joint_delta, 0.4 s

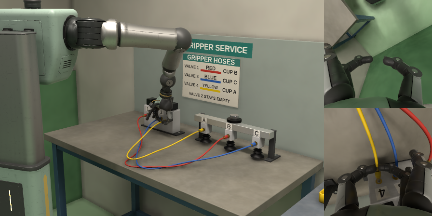R joints 84 59 -114 91 -49 2 56, 539 -355 71, 13 18 -97, 41 88 22, 2, tips 0 -12 128, 23 78 145, 0 7 131, -23 78 145. L joints 97 88 -98 128 -82 0 64, 381 401 232, 10 -9 -99, -40 91 -12, 21, tips 0 20 129, 23 -101 130, 0 -19 131, -23 -103 129. Torso joints 877. Base. Camera -1256 -940 645, 92 30 -25, 31 -95 0

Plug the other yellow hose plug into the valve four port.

R500494501485500506495498t500516489i500500500m500473477r500500500 L500498500499500500500501t500500500i500499499m500500500r500500500 B500500500
